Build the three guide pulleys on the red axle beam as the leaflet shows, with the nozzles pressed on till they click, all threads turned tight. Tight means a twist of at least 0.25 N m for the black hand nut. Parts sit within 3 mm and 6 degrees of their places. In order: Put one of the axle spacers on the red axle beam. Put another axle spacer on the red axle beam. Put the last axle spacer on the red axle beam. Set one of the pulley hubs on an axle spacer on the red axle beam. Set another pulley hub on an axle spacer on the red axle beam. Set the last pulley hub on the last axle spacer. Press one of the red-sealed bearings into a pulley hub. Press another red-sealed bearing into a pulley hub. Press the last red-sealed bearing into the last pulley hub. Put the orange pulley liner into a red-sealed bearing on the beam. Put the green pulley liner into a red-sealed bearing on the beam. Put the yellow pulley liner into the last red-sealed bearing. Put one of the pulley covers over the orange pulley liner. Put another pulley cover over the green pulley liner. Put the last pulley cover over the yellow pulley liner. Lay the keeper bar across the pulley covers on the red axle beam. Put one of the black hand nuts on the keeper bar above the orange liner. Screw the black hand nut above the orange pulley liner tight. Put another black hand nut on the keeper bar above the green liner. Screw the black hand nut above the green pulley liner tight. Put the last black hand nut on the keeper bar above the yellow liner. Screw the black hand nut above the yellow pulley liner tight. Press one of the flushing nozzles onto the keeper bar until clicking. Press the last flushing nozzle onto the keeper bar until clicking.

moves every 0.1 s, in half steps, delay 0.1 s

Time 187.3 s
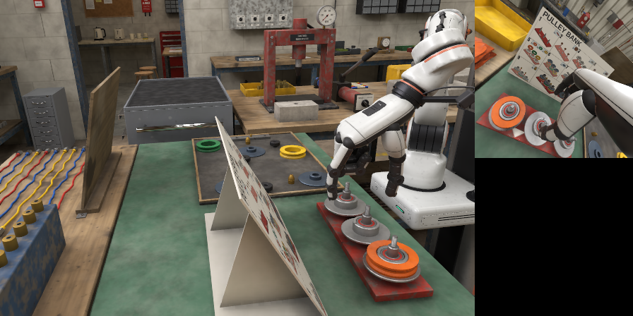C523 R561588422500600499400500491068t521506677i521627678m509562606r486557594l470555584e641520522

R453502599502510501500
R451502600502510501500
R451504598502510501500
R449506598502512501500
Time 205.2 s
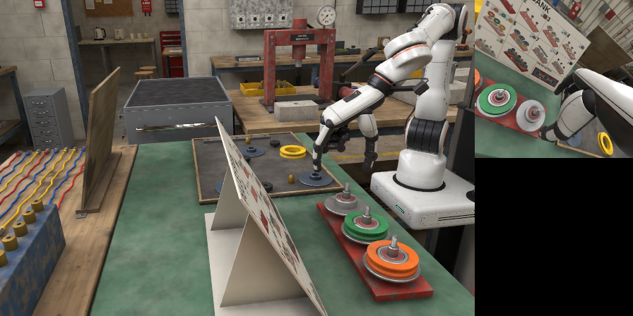C523 R562591463500600499400500497068t521506677i521628678m509562605r486557594l469555584e657514551

R482512607502518501500
R482512607502520501500
R480514607504520501500
R478514608504522501500
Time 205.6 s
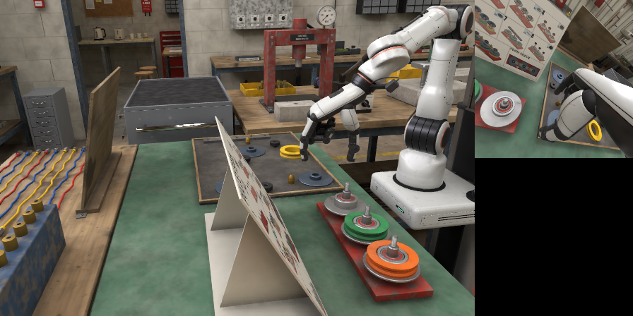C523 R558594486500600498400500509068t521506677i521628678m509562605r486557594l469555584e666515559

R480512607502522501500
R480512607502520501500
R480512607504520501500
R480510607504518501500
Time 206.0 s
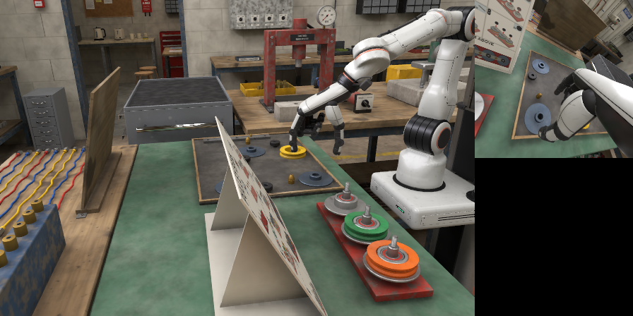C523 R554597509500600498403501524068t521506677i521628678m509562605r486557594l469555584e674517561

R480508607504518501500
R480510609504516501500
R481510605504514501500
R482508599504514501500
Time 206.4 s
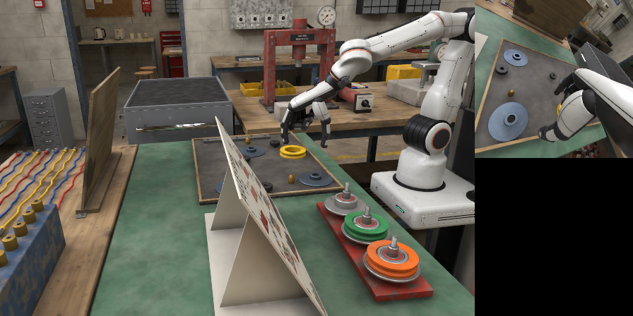C523 R549600532500600499407501536068t521506677i521628678m509562605r486557594l469555584e679517557

R483510591502512501500
R485514575502510501500
R488516563504508501500
R493518548504506501500
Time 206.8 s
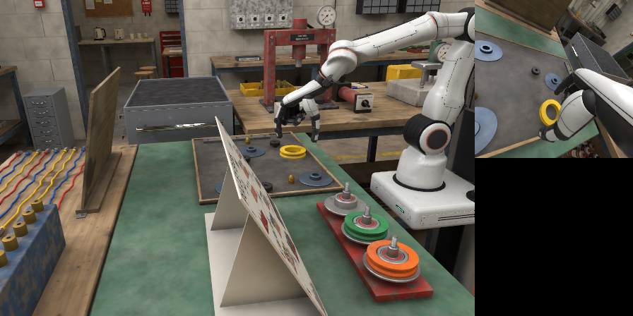C523 R546602552501600498410501544068t521506677i521628678m509562605r486557594l469555584e678517552

R495520534
R496518522
R497516512502502501500
R498512506
